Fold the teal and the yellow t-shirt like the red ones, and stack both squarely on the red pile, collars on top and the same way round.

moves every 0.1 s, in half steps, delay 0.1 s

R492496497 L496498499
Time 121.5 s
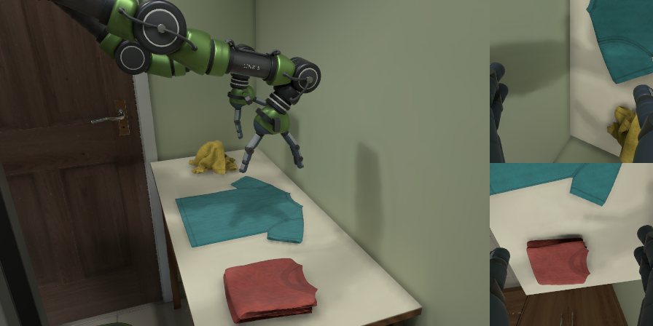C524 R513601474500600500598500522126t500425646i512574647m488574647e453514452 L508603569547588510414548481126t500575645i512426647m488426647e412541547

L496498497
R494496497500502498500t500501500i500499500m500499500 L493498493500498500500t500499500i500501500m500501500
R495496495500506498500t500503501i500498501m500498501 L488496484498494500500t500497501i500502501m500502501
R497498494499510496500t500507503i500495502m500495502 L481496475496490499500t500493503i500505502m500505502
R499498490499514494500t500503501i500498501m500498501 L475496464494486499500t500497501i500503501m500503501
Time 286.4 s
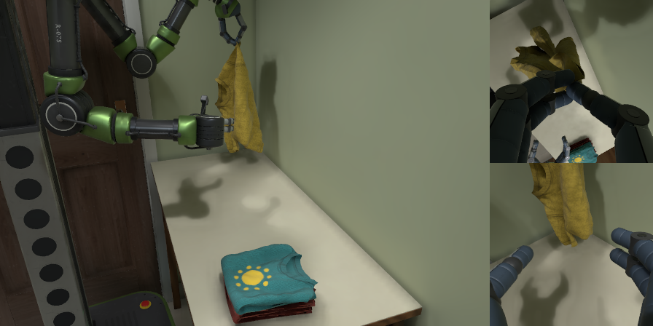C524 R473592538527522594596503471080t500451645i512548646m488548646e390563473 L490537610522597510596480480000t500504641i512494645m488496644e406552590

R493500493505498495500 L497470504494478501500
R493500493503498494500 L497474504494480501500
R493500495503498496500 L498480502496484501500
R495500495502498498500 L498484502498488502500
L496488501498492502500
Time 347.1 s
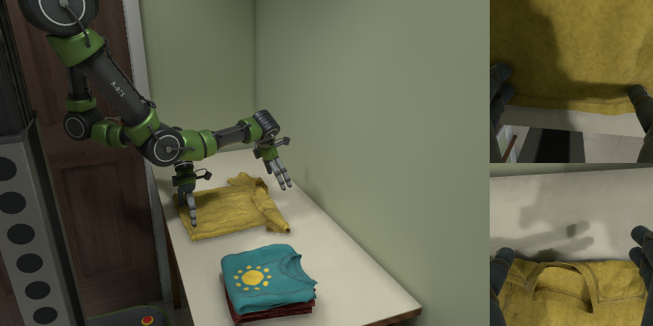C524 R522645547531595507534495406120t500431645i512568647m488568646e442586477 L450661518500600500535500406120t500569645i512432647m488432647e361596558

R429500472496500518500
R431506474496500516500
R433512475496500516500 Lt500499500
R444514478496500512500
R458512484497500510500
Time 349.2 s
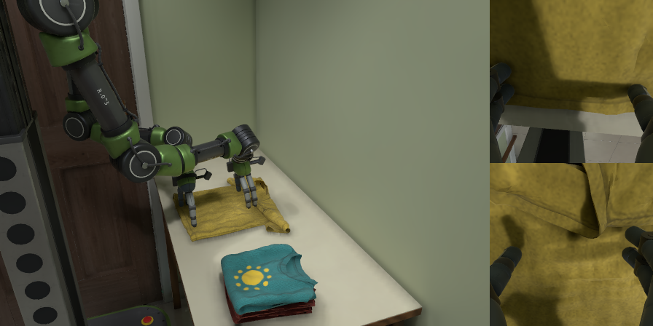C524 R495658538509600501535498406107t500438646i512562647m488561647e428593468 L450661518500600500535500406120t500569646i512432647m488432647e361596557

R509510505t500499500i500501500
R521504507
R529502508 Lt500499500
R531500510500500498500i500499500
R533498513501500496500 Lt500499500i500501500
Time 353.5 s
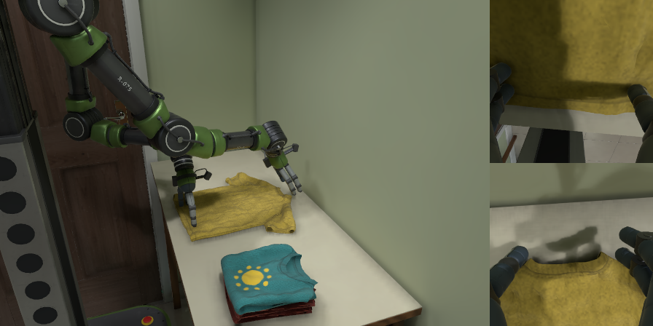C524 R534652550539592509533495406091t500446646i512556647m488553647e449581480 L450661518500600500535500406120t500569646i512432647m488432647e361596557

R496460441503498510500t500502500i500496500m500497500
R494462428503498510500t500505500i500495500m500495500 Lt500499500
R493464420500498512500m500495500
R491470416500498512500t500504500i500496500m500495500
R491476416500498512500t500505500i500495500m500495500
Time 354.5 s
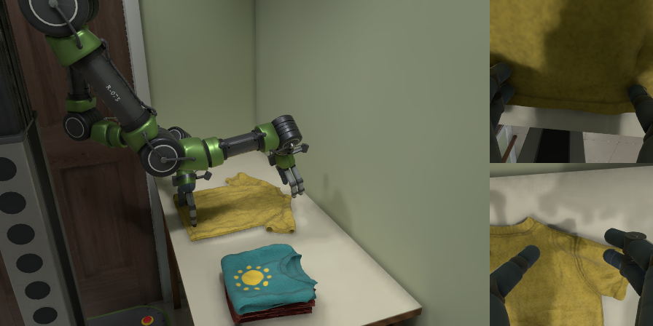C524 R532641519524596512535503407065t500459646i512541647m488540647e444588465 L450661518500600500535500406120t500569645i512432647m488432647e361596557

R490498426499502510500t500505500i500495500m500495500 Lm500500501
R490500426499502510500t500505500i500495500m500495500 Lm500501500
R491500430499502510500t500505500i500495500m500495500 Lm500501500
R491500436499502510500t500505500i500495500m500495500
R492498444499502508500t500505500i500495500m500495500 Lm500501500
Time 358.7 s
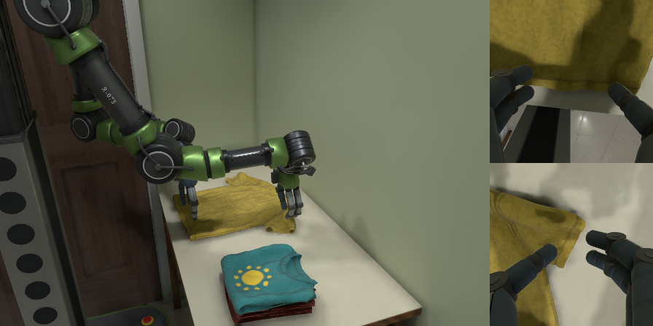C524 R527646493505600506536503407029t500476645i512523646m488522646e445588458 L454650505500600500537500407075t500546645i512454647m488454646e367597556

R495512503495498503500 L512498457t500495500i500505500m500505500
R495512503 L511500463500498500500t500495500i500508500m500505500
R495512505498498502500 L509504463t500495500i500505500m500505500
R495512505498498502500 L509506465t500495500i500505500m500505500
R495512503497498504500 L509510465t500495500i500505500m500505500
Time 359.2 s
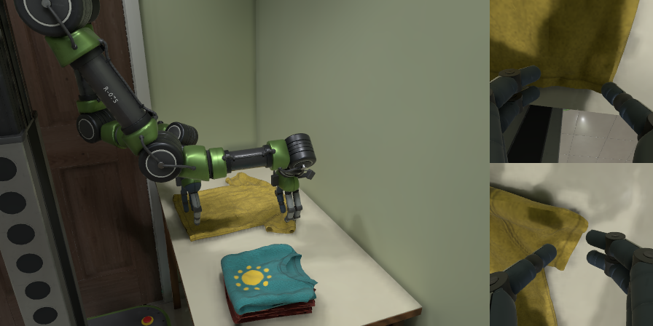C524 R526649494503600503537502407030t500476645i512523647m488523646e447587459 L457650496500600500537500407062t500539645i512461647m488460646e374597553

R495512503 L508510469t500495500i500505500m500508500
R495512503497500504500 L508510471500498498500t500495500i500505500m500505500
R495512503 L505512476t500495500i500505500m500505500
R495512503498500502500 L504512482t500495500i500505500m500505500
R495512503498498502500 L502512488t500495500i500505500m500505500
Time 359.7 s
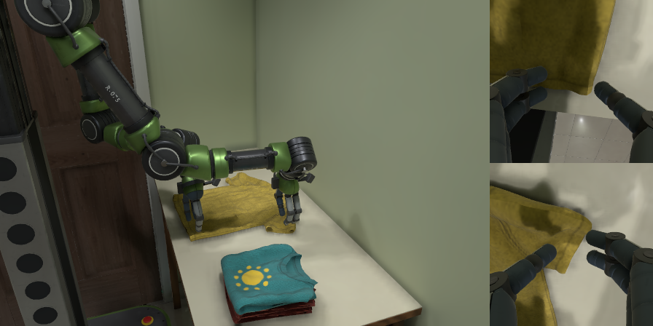C524 R526652494500600501538501407030t500476645i512523647m488523646e448586459 L459653489500600500538500408047t500532645i512468647m488468647e378596550

R495510503 L499510494t500495500i500505500m500505500
R498510502 L498510498t500495500i500505500m500505500
R498510502 L498510500t500496500i500505500m500505500
R498508502 L498510500t500495499i500504499m500504499
R498506502 L498508500t500498500i500503500m500503500
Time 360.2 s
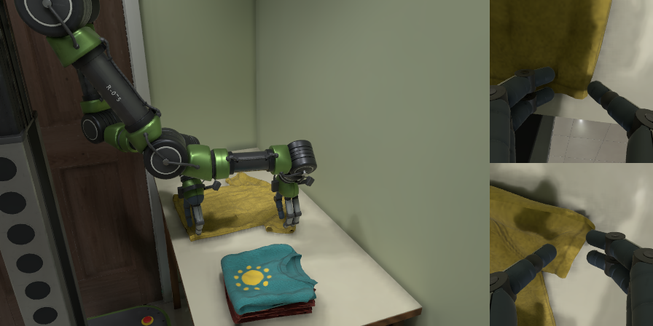C524 R526655495500600500538501408030t500476645i512523647m488523646e449586460 L459655488500600500538500408032t500525645i512475647m488476647e379596549

R498504500 L498506500t500494499i500505499m500504499
R498502500 Lt500500501i500501501m500501501
L496502499
hold
hold
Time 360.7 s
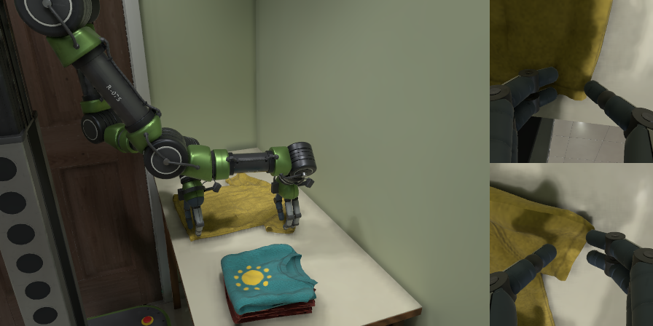C524 R526656495500600500538501408030t500476645i512523647m488523646e449586460 L459657488500600500538500408028t500522646i512478647m488478647e379596549

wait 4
L498498502
hold
hold
R498504502 L498502502
R498508502 L500506502
R498512502498500500500 L500510502
R498512500 L500510502498498500500
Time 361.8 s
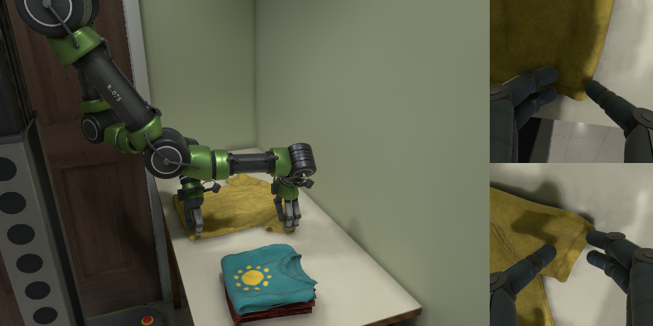C524 R525657495499600500538501408030t500476645i512523647m488523646e449586460 L459657488500600500538500408028t500523646i512478647m488478647e379596550

R498512500498500498500 L500510500
R498510500 L500510500
hold
R498502502
L498498502500500500500
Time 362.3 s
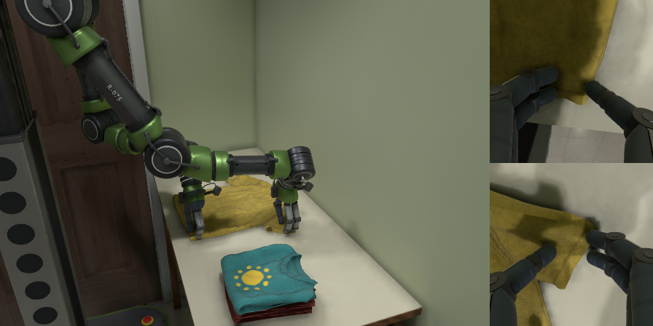C524 R526659495500600500538499408030t500476645i512523647m488523646e449586460 L460660488500600499539499408028t500523646i512478647m488478647e379596549

hold
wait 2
R498500500 L498500500
R498502500 L498502500
R498504500 L498506500
R498504500 L498506500
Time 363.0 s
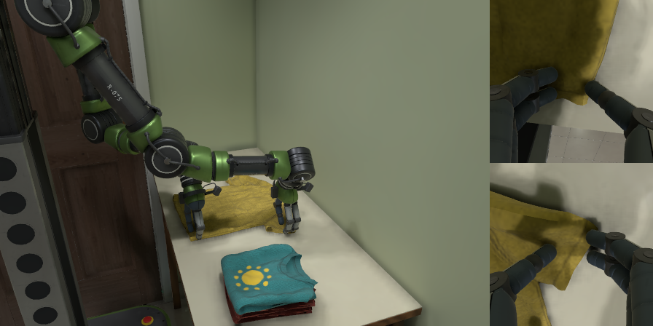C524 R526660495500600500538499408030t500476645i512523647m488523646e450586460 L460660488500600499539499408028t500523646i512478647m488478647e379596549

R498506500 L498506500
R498506500 L498506500
R498508500 L498508502i500500499m500500499
Rt500500501 L498506502
R498506502i500499500 Lt500499500i500502500m500502500
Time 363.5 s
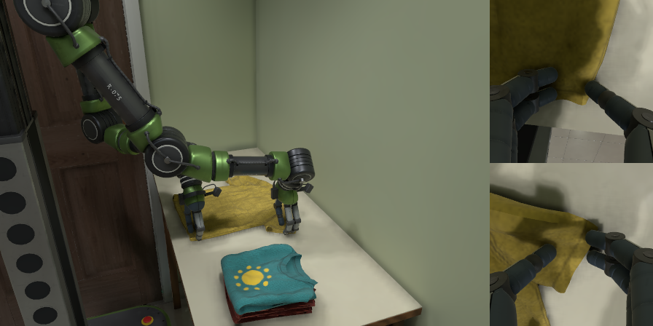C524 R526661495501600499538499408030t500476645i512523646m488523646e450585460 L460660488500600500539499408028t500523646i512478646m488478646e379596549

Rt500507499i500494499m500495499 Lt500497499i500501500m500501500
R495504503t500514495i500488497m500489497 L498504502t500492497i500505499m500505499
R495504503t500521491i500483494m500483494 L497504504t500485494i500510497m500510497
R494504503t500518492i500484495m500484495 L495504503t500480491i500515495m500515495
R495502503t500510497i500491498m500491498 L495504503t500482492i500515495m500515495
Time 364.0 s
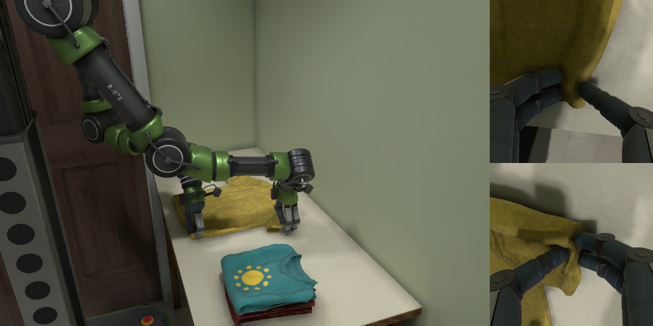C524 R526661495500600500538499408001t500492639i512509643m488510642e450585461 L460661489500600499539500408010t500512642i512485644m488485644e379596549

R495500505t500503501 L495502503i500512496m500511496
R495502505t500501501i500497500m500498501 L495502505t500494499i500507499m500507499
R495504505t500500501i500497500m500499501 L495504505
R495504505t500499502i500498501m500500501 L495506505t500495499m500506499
R495504505t500500501i500498500m500499500 Lt500493498i500507498m500506498
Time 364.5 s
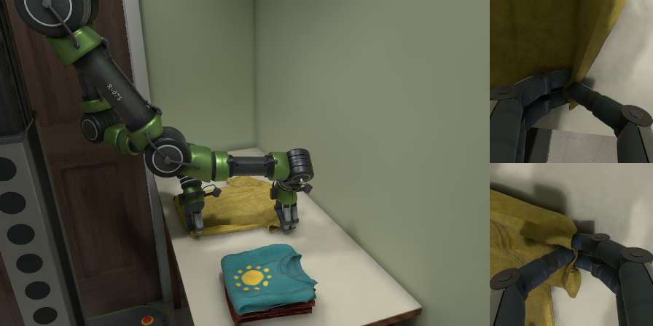C524 R525661496501600499538499408000t500494641i512507643m488508644e450585461 L459661489500600499539499408000t500505640i512492643m488492643e378596550

R495504505i500498500 L495508505t500494498i500506498
R495506505t500504499i500495499m500496499 L495506505t500491496i500508497m500508497
R495504505t500505498m500495498 L495506507
R493504505t500509496i500490497m500491497 L495506507t500487494i500511496m500511496
R493506505t500512494i500488496m500489496 L495506507t500486493i500512495m500511495
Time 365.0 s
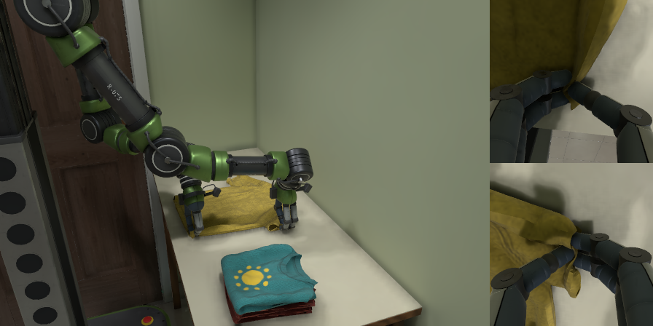C524 R525661497501600499538499408000t500494642i512507644m488507644e450585461 L459661490500600499539499408000t500505641i512492644m488493643e378596550

R493506507t500515492i500486494m500488494 L495506507
Ri500486494m500488494 Lt500485493i500512495m500512495
R495504505 L495506507
R495504503t500515492m500488494 L495506505
Lt500485492i500513494
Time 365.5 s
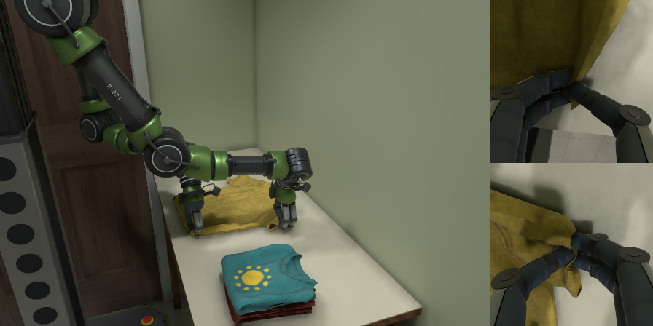C524 R525661498501600499538499408000t500494641i512506644m488506644e449586461 L459661490500600499539499408000t500505641i512492644m488493644e378596550

Lm500513494
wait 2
R496502501 L495506503
R495496503 L495504503
R493488505498500500500 L495502505498500500500
R493478507 L495498505496500499500
R495466509496500499500 L493494505492500497500
R492460513494500499500 L493490505490502497500
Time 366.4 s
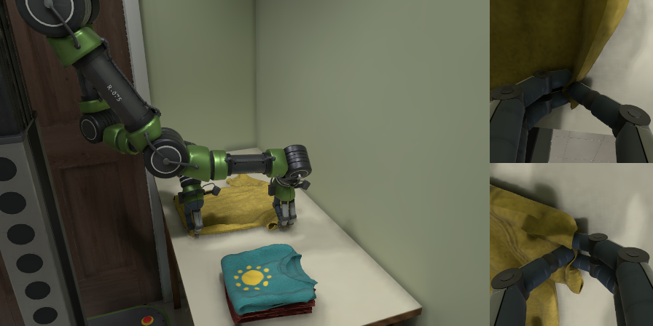C524 R524659499501600499538498408000t500494641i512506644m488506644e448586462 L459661491501600498539498408000t500505641i512492644m488493644e377597551

R489454521492500497500 L495486507491502495500i500514494
R486454526492500497500 L495482507489500494500
R486456530492500497500 L495482507487500494500
R485460532490500497500 L495482509487500494500
R482464540488500496500 L494486511485500494500t500484492
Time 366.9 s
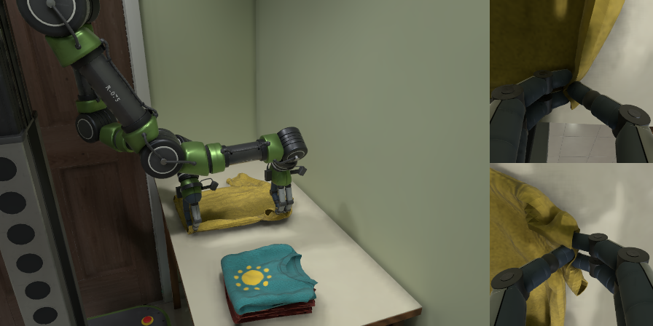C524 R522650503503600493538493408000t500494641i512506644m488506644e445587463 L458658492504599489538488408000t500505641i512492644m488493644e373597553

R480468546487500494500 L494484511483500494500
R477470553485500494500 L492486515481500493500
R474474557483500494500 L492486515479500491500t500484491i500515493m500514494
R474480559483500494500 L490488517479500491500
R474486559483500494500 L492492517479500491500
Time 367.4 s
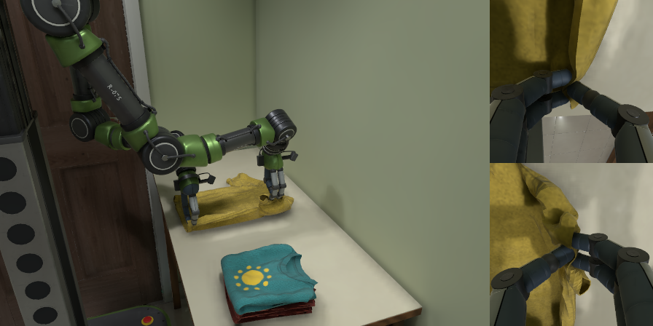C524 R518643514507598482538481409000t500494641i512506644m488506644e443587468 L457655495509597476537474411000t500504642i512492645m488492644e366597556

R474494559483500492500 L492494517481500491500
R474500559483500492500 L492498517479500491500
R474510557481500491500 L489500519479500491500
R474514555481500491500 L491502519479500491500
R477518553481498491500i500486493 L491502519479500489500
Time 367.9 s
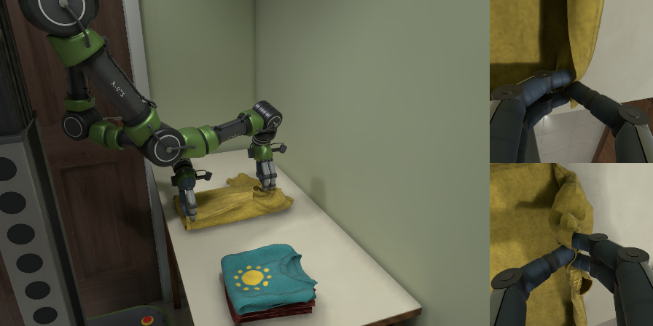C524 R512643526512594468536466413000t500494641i512506644m488506644e442586476 L455654498516591461535458416000t500504642i512492645m488493645e359596558

R477520549481500491500 L492502517479500489500
R480522544483500492500 L490504517479500491500
R483522538485500492500 L490506515479500493500
R483524534487500494500 L492508515479500491500
R486526530487500494500 L492510513481500491500
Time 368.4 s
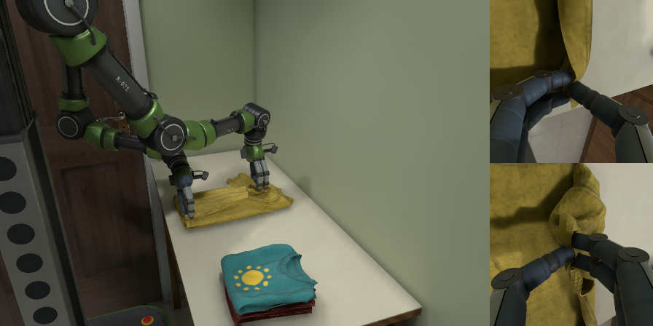C524 R509648536518588456534452419000t500494641i512506644m488506644e442582485 L454654502521582447532443424000t500504642i512492645m488493645e354596558

R486528526489500494500 L494512511483500492500m500514493
R489528521491500495500 L495512509485500494500
R492524515492500497500 L495510507487500494500
R493520509494498497500 L495508505489500494500
R495514507496498497500 L495506503492500497500
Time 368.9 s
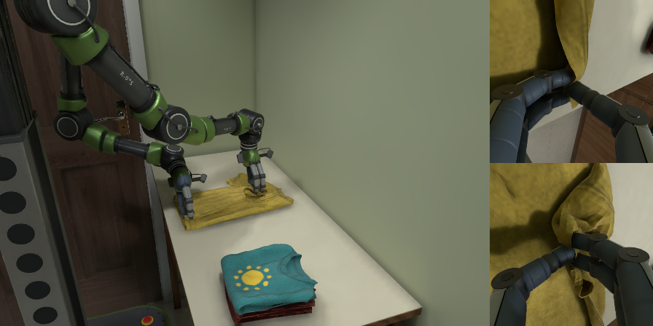C524 R506654541521583449532445423000t500494641i512506644m488506644e444578493 L453657504526574437528432432000t500504642i512492645m488493644e353595556

R497508504496500497500 L498504502494500497500
R498504500
hold
hold
hold
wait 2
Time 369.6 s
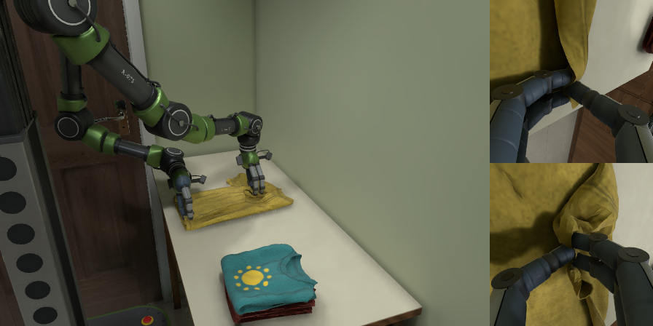C524 R506656542522582447531443424000t500494641i512506644m488506644e445576495 L453657505527571435527430434000t500504642i512492645m488493644e354596556

hold
L499500496
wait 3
R503498490506500503500 L503498494
R506498483510500503500 L506498489
R507496479513500506500 L506498487
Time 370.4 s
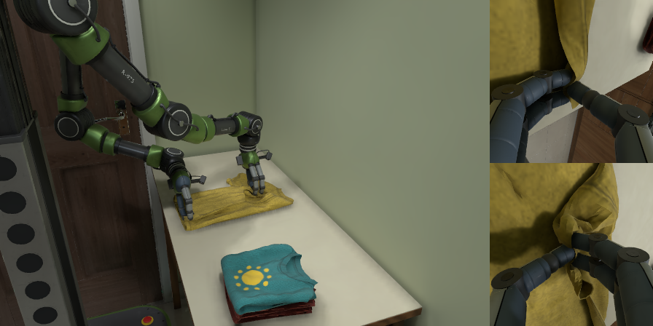C524 R506656542522582448532443424000t500494641i512506644m488506644e445576495 L453657504527571435527430434000t500504642i512492645m488493644e354596556

R507496481513500506500 L504498486
R506496485515498506500 L504498488
R504498488515500506500t500513493i500487494m500489495 Lt500486492i500513494m500513494
R501496492515500506500t500509496i500491496m500493497 L501498496t500491496i500509497m500508497
R499496494515500506500t500508497i500492497m500494498 Lt500493497i500507497m500507497
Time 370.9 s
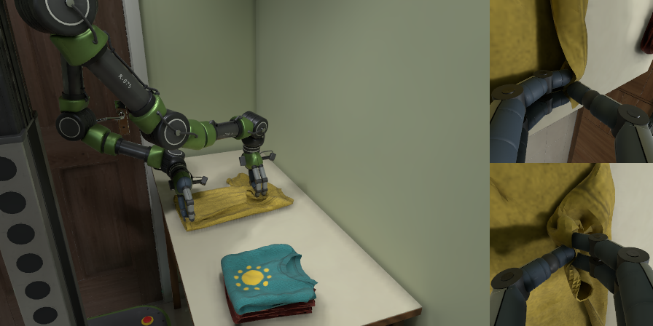C524 R508655538518588457534453419000t500494641i512506644m488506644e444580488 L454657502527571435527430434000t500504642i512492645m488493644e355596556

R499498496517500506500t500504499i500496499m500497499 Lt500497499i500504499m500504499
R498496498517500506500t500495502i500504501m500505501 Lt500505502i500498501m500497501
R498498498517500506500t500488503i500510502m500510502 Lt500512503i500492501m500492501
R498498498517500506500t500489503i500509502m500509502 L498500500t500511503i500493501m500493501
R498498498517500506500t500489502i500510501m500510501 L498500502t500512502i500491501m500491501
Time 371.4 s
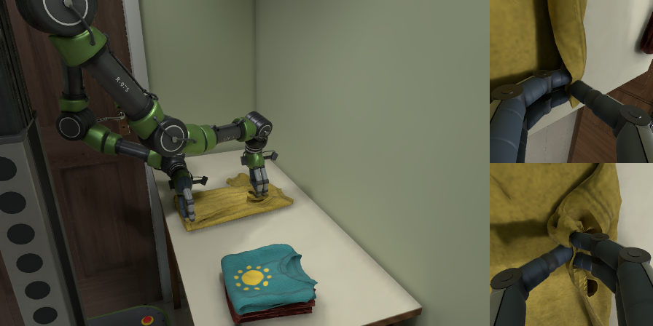C524 R508655538513594468536465413003t500490643i512510646m488510645e443583484 L454657502527571435527430434003t500509644i512490646m488490646e355596556

R498496500517500506500t500495501i500505500m500506501 Lt500506501i500495501m500495501
R496498499519500509500t500493500i500507500m500507500 L497498504t500505500i500495500m500495500
R498498500521500509500t500496500i500504500m500504500 L495496503t500503500i500496500m500496500
R498498498523500511500t500494500i500506500m500506500 L495496507
R498498500525500509500 L493494509t500502500i500498500m500497500
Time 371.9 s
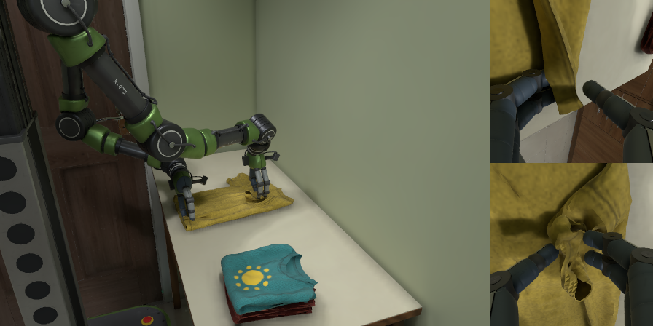C524 R507655538508598481538480410027t500477645i512521647m488521646e443584480 L454657503527571435527430434024t500521646i512480647m488481646e355596556

R498500500525500509500t500494500i500506500m500506500 L492492511
R496500501525500509500t500496500m500504500 L492490513t500502500i500498500m500498500
R495498503525500509500t500495500i500506500m500506500 L492490515
R495498503523500509500m500504500 L492492517
R495498505517500506500t500497500 L494490517504500503500
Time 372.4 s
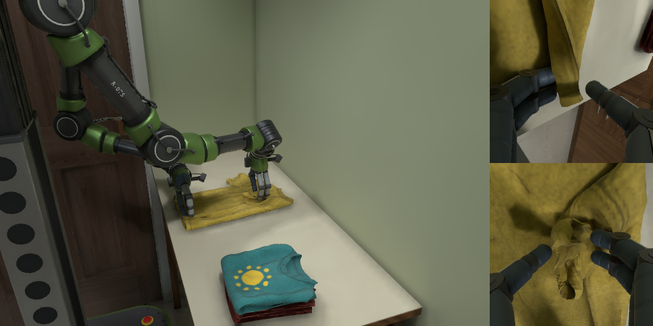C524 R507655539500600500539500408041t500470645i512528647m488528647e443586475 L453655505527571435527430434029t500524646i512478647m488477646e353595555

R495500507511500506500 L495488520508500503500
R493500509 L495486520509500505500
R492500511504500503500i500501500m500501500 L495486522511500506500
R490498513504500503500 L495486524511500506500
R490498515506500503500t500499500m500501500 L494484525512500504500
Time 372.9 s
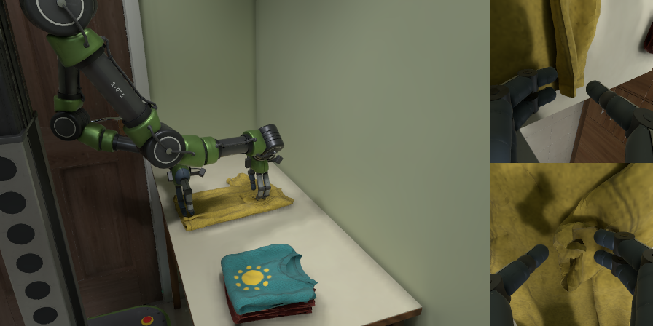C524 R506655541496600508538509408047t500468645i512531647m488531647e443586474 L452653510525575439529434431030t500524646i512477647m488477646e351595555

R490498517506500501500 L492484527512500504500
R489500521506500501500 L492482527512500504500t500501500i500499500m500499500
R489500523 L494482529511500506500
R489500523504500503500t500499500i500501500m500501500 L496480532512500504500
R489500523504500503500 L495480536512500504500
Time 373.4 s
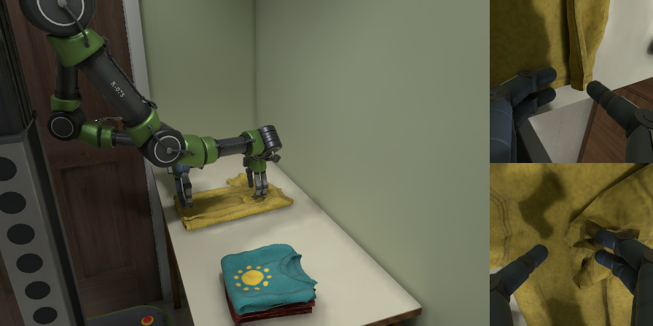C524 R504655545495599512538513409048t500467645i512532647m488532647e443586475 L450650516522581445531441426031t500525646i512477647m488476646e349595553

R487500524506500503500m500501500 L495478536511500506500
R486500526506500501500i500501500 L495476536511500506500
R486500526506500501500 L495476536511500506500
R489500519 L494484525
hold
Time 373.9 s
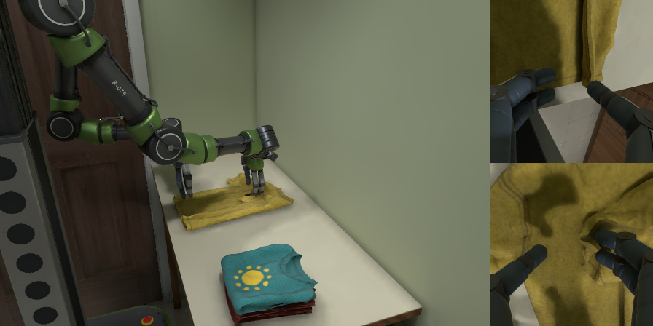C524 R501656551493599515538517409049t500466645i512533647m488533647e443585477 L450645524519586452533448421032t500525646i512476647m488476647e348594552

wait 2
R498498498
hold
R498498500 L498498502
R498498502 L497498508502500500500
R497498506 L496496518504500501500
R495498507 L494494525506500501500
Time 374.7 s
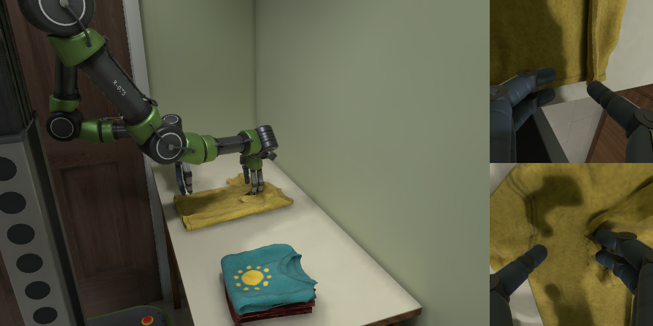C524 R501656553493598516538518409050t500466645i512533647m488533647e443585478 L449644527519587454533450420032t500525646i512476647m488476647e348594551

R495498509 L493492537508500503500
R494498511 L493490548510500503500
R494498515 L494488558512500504500
R492498517 L497486568512500504500
R492498515 L500488577513500506500
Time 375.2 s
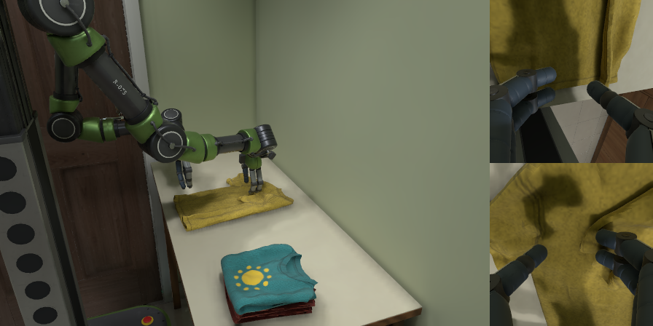C524 R500656555493598516538518409050t500466645i512533647m488533647e443584479 L448643535517589459534455417032t500525646i512476647m488476647e349595549

R490498513 L505488581515500506500
R491496509 L509490582517500506500
R491496505t500501500i500499500m500499500 L513492583517500506500
R492490499 L519496585517500506500
R492484497502500500500m500499500 L528498589517500506500t500499500i500501500m500501500
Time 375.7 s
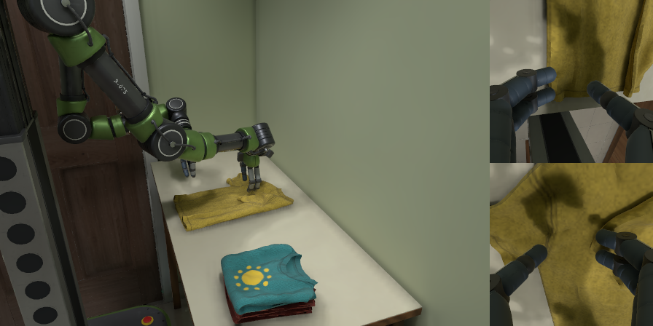C524 R498655558493598516538518409049t500466645i512533647m488533647e443584480 L449641553514594469536466413032t500525646i512476647m488476647e357596549

R493472493t500504500i500497500m500497500 L542498593517500506500
R493464489504500503500t500502500m500498500 L556500594517500506500
R492456485t500505499i500496499m500496499 L566500590515500506500
R490456483t500502500i500498500m500498500 L572502581515500506500
R487460480502500500500t500504500i500498500m500497500 L572500562515500506500
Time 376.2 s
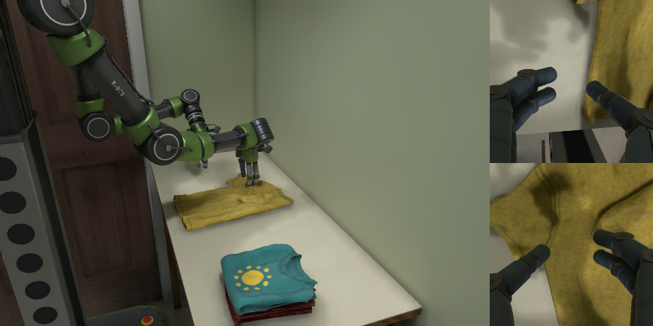C524 R497650557492598518538519409043t500470645i512530646m488530646e440586478 L459641574509598480537478410030t500524646i512477647m488477646e373597557

R479470475t500501501i500498501 L571502544516500504500
R462476465498500500500t500504499i500497499m500497499 L573504528516500502500
R442480450496500499500t500501500i500497500m500498500 L574508520514498502500
R421484441494500497500t500504499m500498500 L571512516512498500500
R406488437492500497500t500501501i500498501 L565514513512500500500
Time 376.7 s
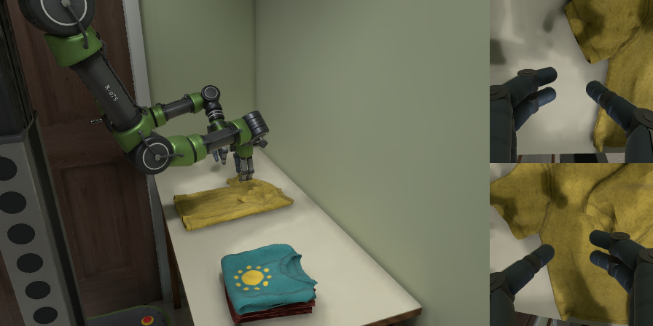C524 R491643550493598517538519409035t500474645i512526646m488526646e433590472 L475642584505599491538489408030t500524646i512477647m488477646e389594565

R399492444492500497500t500503500i500498500m500498500 L549516509512500500500
R397494456492500497500t500508498i500494498m500494499 L536516505510500501500
R391500473492500497500t500501500i500498500m500500501 L524518501508500501500
R385506484490500497500t500504499i500496499m500498499 L517518496504500503500
R379512496490500499500t500497501i500501501m500500501 L511520493504500503500
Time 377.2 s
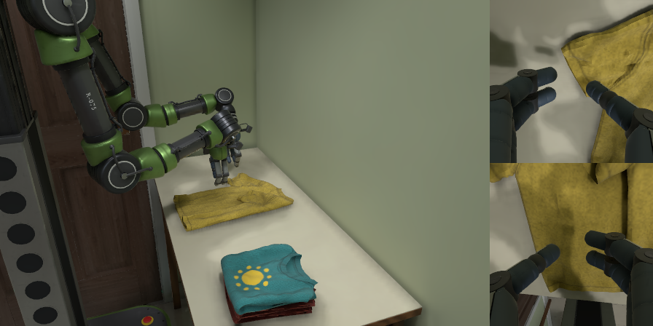C524 R470641539496599512538513408025t500480644i512522646m488522646e415596459 L486646587504600498538497408030t500524646i512477647m488477646e398592568

R381516502490500499500t500498501m500501501 L509520491501500504500
R392518505492500497500i500501501m500499501 L508520489501500504500
R408520508492500497500m500499500 L506518489501500504500
R432520507494500497500 L503516490
R451522507494500499500 L501514494
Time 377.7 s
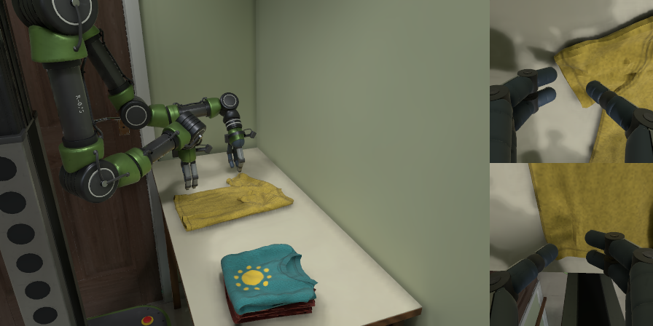C524 R446645540498600505538505408028t500477645i512522647m488522647e405597449 L488651585501600500538499408030t500524646i512477647m488477646e401591568

R467522504496500499500 L501512496
R477520503496498499500 L500510498
R486518502 L500508498
R490516503498500500500 L498506498
R492514501 L498506498
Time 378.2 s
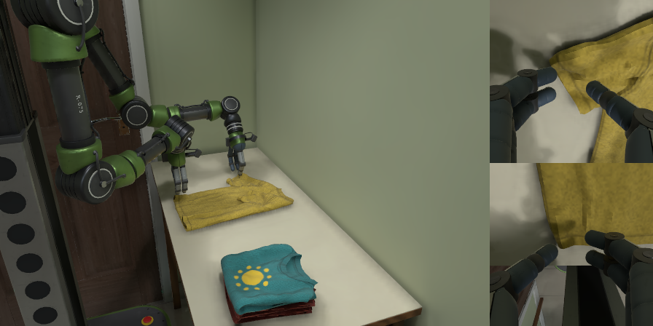C524 R439650541499600501539501408028t500477646i512522647m488522647e404597448 L489654584500600500538500408030t500524646i512477647m488477646e402590568

R494512501498500498500
hold
R498504500
hold
L498500498
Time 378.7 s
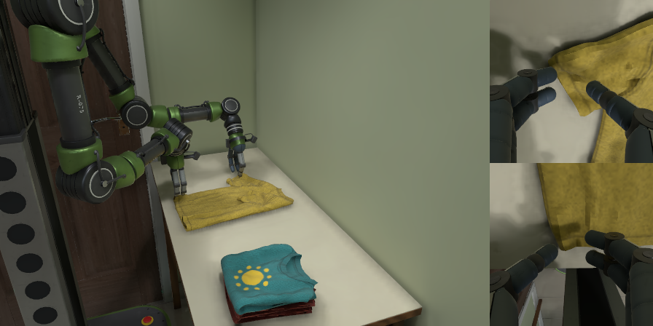C524 R438652541500600500539500408028t500477646i512522647m488522647e405597448 L489655584500600500538500408030t500524646i512477647m488477646e402590568

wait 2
R498504498 L498502500
R500510500 L498504500
R500518500 L498510500
R502522500 L498512500
R502524500 L498514500
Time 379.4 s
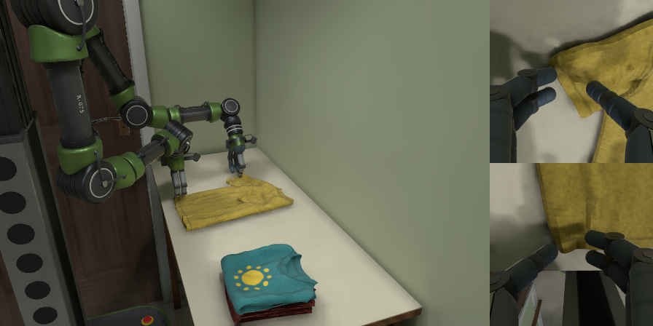C524 R438654541500600500539500408028t500477646i512522647m488522647e405597448 L489656584500600500538500408030t500524646i512477647m488477646e402590568

R502524500500502500500 L498514498
R500522500 L498512498
R500516500 L498510498
R498510498 L498506500502500500500
hold
